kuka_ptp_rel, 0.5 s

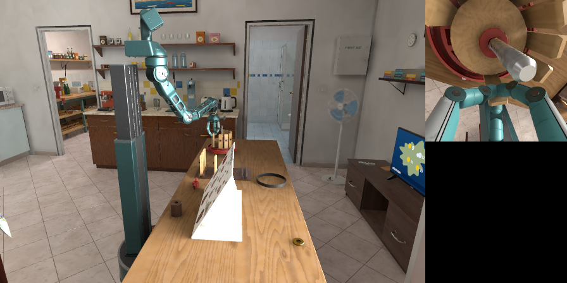R joints -50 29 85 15 -90 144, 381 360 140, 3 -22 -97, -4 -97 22, 4, tips 0 -6 148, 6 4 148, -16 9 153. Torso joints 798. Base. Camera 530 -1554 635, -8 96 -28, 100 8 0

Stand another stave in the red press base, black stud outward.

PTP_REL {A1 0.06, A2 0.21, A3 -0.18, A4 0.03, A5 -0.05, A6 -0.04}
GRIP(0.0)
SET_thumb({thumb_x 0.0, thumb_y -33.2, thumb_z 18.9})
SET_index({index_x 34.6, index_y 20.3, index_z 28.8})
SET_middle({middle_x -36.2, middle_y 21.1, middle_z 32.1})
